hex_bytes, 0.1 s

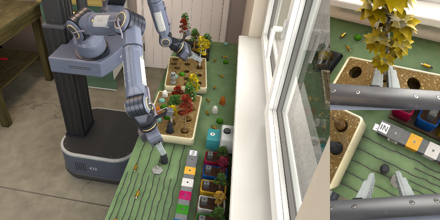R -13 829 875, 33 94 11, 32 0 -95, 43. L 190 821 1551, 82 57 7, 6 3 -100, 7. Base. Camera 917, 0 60 80, 100 -1 0

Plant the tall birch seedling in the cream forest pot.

8008008008008008009B97F17FD809800800800F40800800800
